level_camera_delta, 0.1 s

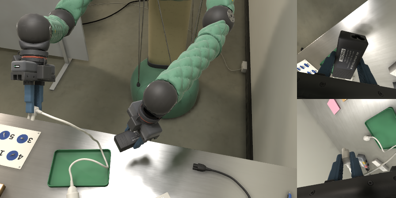R -302 591 477, -1 67 -74, 40 69 61, 17. L -43 740 484, -37 93 2, 47 21 -86, 48. Camera 855, 1 76 65, 100 -1 0

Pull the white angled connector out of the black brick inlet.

R502515488503512487484 L508519498491512494490
